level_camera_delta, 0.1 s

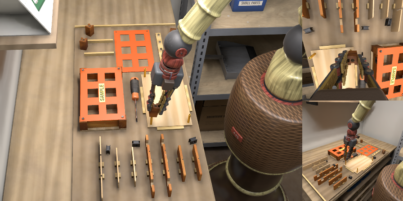R 74 1087 921, -17 98 -2, -98 -17 -10, 25. Base. Camera 1208, 4 75 66, 100 -5 0

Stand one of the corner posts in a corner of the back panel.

R500507500501499500489 B500500500
